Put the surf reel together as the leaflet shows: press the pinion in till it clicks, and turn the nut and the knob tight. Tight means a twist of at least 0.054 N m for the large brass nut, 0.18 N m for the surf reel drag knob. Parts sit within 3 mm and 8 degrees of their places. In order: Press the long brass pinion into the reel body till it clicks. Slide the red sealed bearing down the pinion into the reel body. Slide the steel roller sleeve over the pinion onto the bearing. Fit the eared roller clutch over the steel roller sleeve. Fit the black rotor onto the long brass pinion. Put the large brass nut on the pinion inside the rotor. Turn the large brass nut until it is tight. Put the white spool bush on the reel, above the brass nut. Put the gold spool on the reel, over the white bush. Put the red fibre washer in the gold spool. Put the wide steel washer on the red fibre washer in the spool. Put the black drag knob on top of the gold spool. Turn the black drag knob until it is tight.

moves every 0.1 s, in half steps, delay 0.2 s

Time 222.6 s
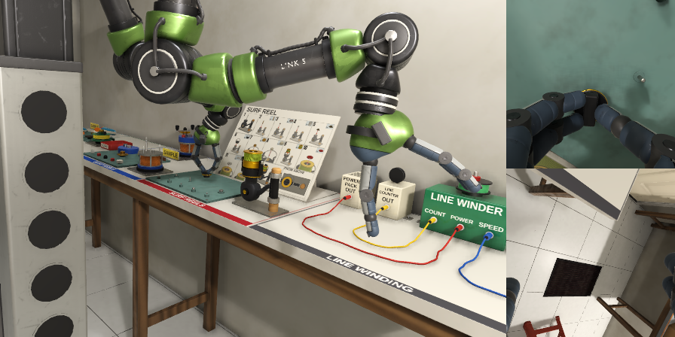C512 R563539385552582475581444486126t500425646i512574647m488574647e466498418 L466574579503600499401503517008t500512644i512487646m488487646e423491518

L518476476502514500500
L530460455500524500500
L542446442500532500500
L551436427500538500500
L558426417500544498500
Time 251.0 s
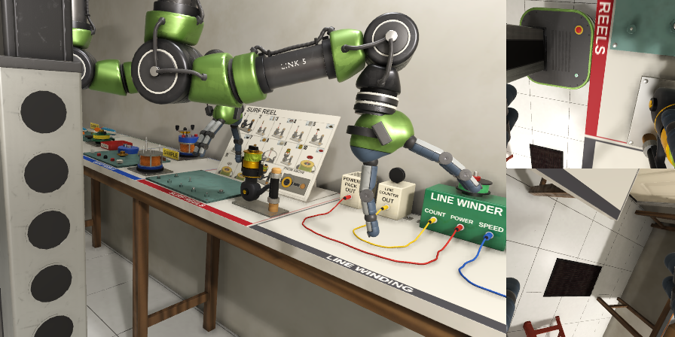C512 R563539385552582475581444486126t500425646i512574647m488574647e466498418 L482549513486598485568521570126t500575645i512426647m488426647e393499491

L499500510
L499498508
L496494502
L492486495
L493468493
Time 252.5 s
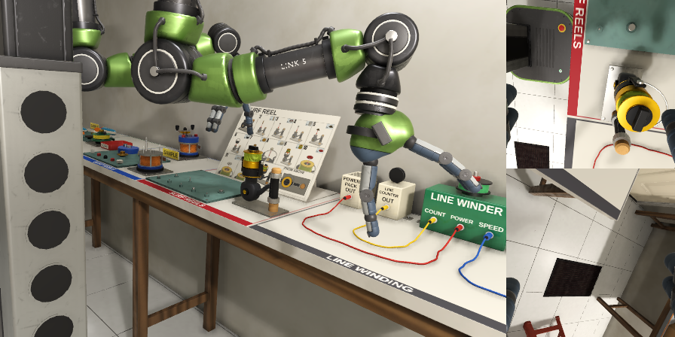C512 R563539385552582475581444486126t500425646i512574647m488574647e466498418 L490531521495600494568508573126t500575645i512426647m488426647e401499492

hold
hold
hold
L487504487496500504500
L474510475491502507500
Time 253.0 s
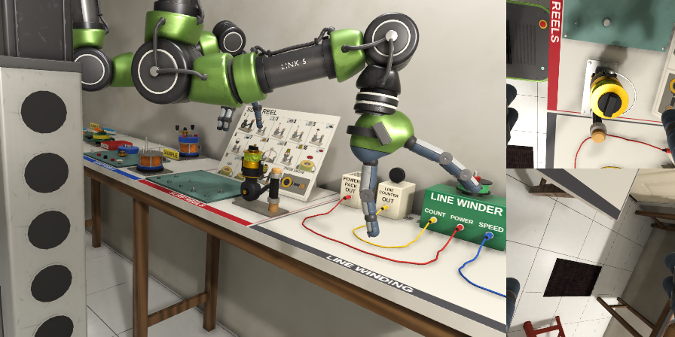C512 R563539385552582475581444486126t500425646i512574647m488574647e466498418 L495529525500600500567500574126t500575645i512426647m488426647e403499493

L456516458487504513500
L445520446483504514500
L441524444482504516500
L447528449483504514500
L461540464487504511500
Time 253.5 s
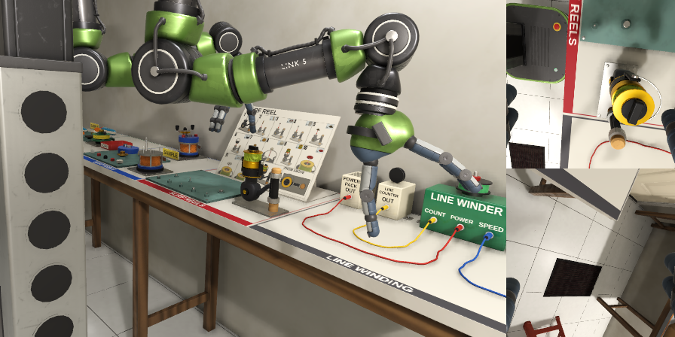C512 R563539385552582475581444486126t500425646i512574647m488574647e466498418 L491530520495600495568507573126t500575645i512426647m488426647e400499492

L474554475491502507500
L485564487
L492566495
L498554502
L501538508
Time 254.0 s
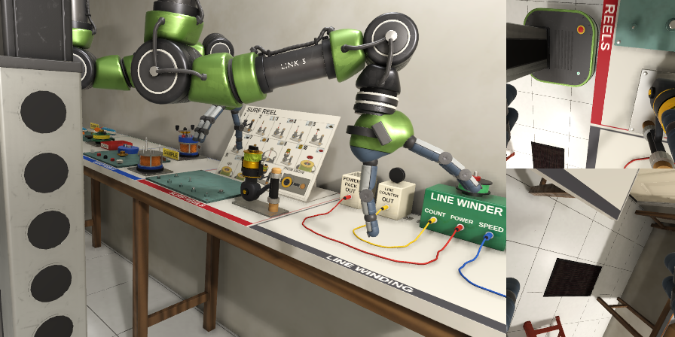C512 R563539385552582475581444486126t500425646i512574647m488574647e466498418 L481541511486598485568521570126t500575645i512426647m488426647e394499491

L501520514
L500508518
L500500518
L498498516
L499500514
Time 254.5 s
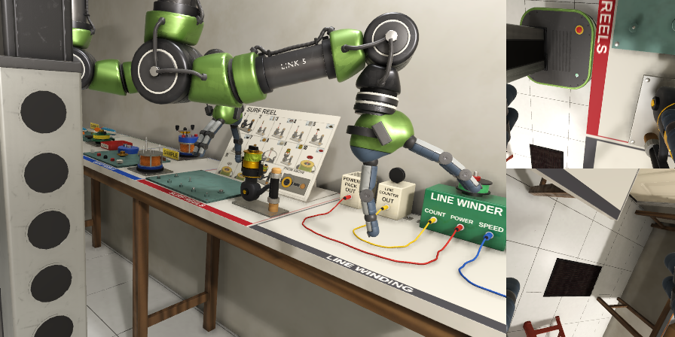C512 R563539385552582475581444486126t500425646i512574647m488574647e466498418 L482549512486598485568521570126t500575645i512426647m488426647e393499491

L499500512
L499500510
L499498508
L496494502
L492486495
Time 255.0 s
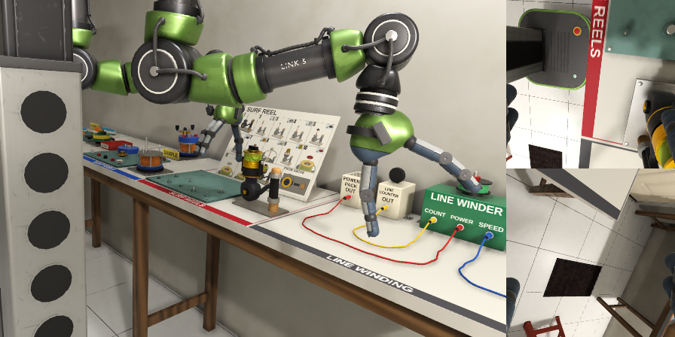C512 R563539385552582475581444486126t500425646i512574647m488574647e466498418 L482549516486598485568521570126t500575645i512426647m488426647e394499491

L491468493
L494450495
L498436500
L506432505502500498500
L521440514507498495500
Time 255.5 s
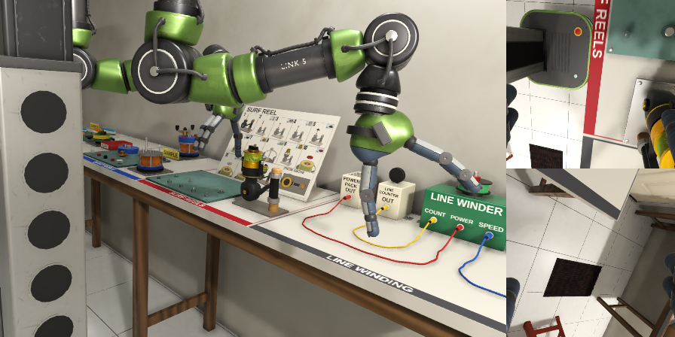C512 R563539385552582475581444486126t500425646i512574647m488574647e466498418 L481544515486598485568521570126t500575645i512426647m488426647e394499491

L538448524513496489500
L553458533518496484500
L559466538520496482500
L551476533518496484500
L536482524513496487500
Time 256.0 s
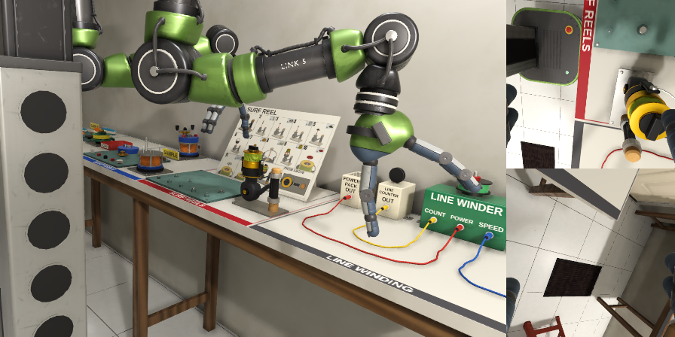C512 R563539385552582475581444486126t500425646i512574647m488574647e466498418 L487532519491599491568512572126t500575645i512426647m488426647e399499492

L519490514
L508494505
hold
hold
hold
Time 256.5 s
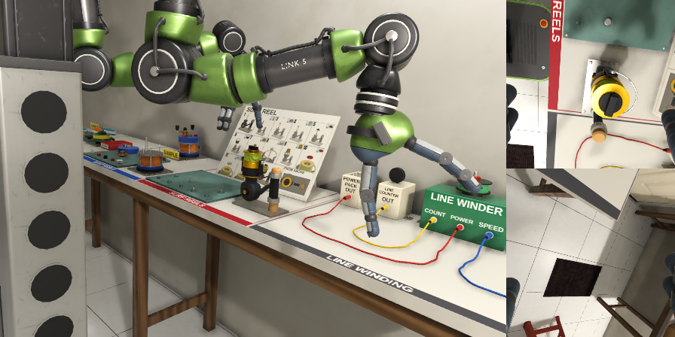C512 R563539385552582475581444486126t500425646i512574647m488574647e466498418 L495528524500600500567500575126t500575645i512426647m488426647e403499493

hold
hold
hold
hold
hold
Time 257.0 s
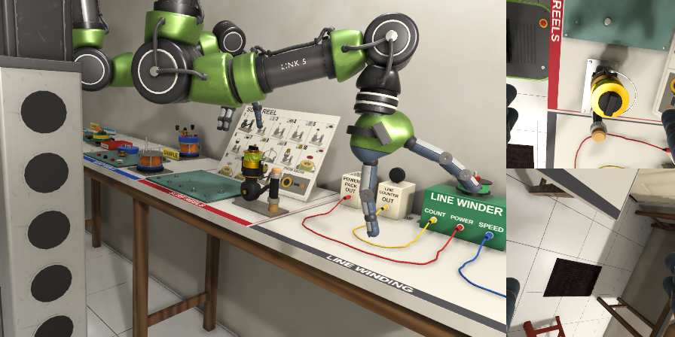C512 R563539385552582475581444486126t500425646i512574647m488574647e466498418 L495529524500600500567500575126t500575645i512426647m488426647e403499493

hold
hold
hold
hold
hold
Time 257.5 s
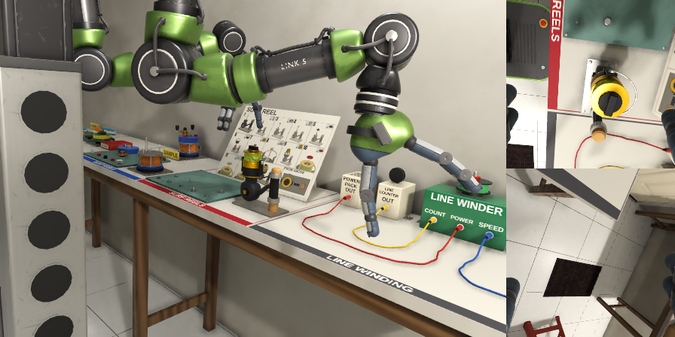C512 R563539385552582475581444486126t500425646i512574647m488574647e466498418 L495529524500600500567500575126t500575645i512426647m488426647e403499493

done
